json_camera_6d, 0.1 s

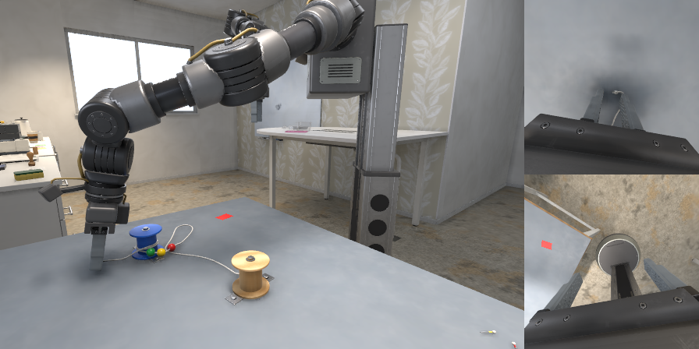R -20 -207 1042, 0 98 21, 13 -21 97, 110. L -322 165 547, -18 98 12, -44 -19 88, 30. Camera 1098, 0 -98 -21
{"right": {"position": [-0.020, -0.207, 1.042], "rotation": [-0.992, -0.023, 0.127, 0.129, -0.213, 0.968], "gripper": 0.110}, "left": {"position": [-0.322, 0.165, 0.547], "rotation": [-0.878, -0.110, -0.465, -0.441, -0.190, 0.877], "gripper": 0.030}}

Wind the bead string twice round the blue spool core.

{"right": {"position": [-0.019, -0.207, 1.042], "rotation": [-0.992, -0.024, 0.128, 0.130, -0.213, 0.968], "gripper": 0.110}, "left": {"position": [-0.316, 0.131, 0.539], "rotation": [-0.878, -0.110, -0.465, -0.441, -0.189, 0.877], "gripper": 0.030}}
